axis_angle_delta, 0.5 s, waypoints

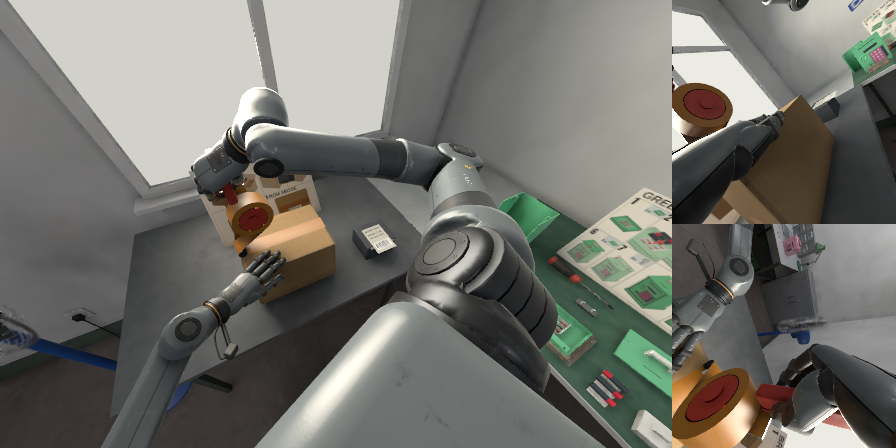R 564 -160 388, 59 -17 -79, 20 98 -7, 16, tips 17 29 124, 25 61 123, 6 61 124, -13 53 119. L 446 -117 117, 14 -45 -88, -25 85 -47, 28, tips 58 -103 74, 33 -143 96, 6 -153 102, -22 -144 97. Base. Head -45 48. Camera 104 -55 712, 48 -47 -74, -71 -71 0

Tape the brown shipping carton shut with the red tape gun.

right position: 2.6 6.5 -0.6; rotation: -0.94 0.35 -0.01 14.1; gripper: 0.0; thumb: 0.5 3.6 -1.6; index: -0.1 -1.6 -0.6; middle: 0.0 -1.2 -0.5; ring: 0.0 -0.2 -0.1
left position: 0.0 0.1 -0.8; rotation: 0.89 0.27 -0.35 2.1; gripper: 1.3; index: -0.1 0.6 0.6; middle: 0.0 0.5 0.5; ring: 0.0 0.2 0.3
base: 0.0 0.0 0.0
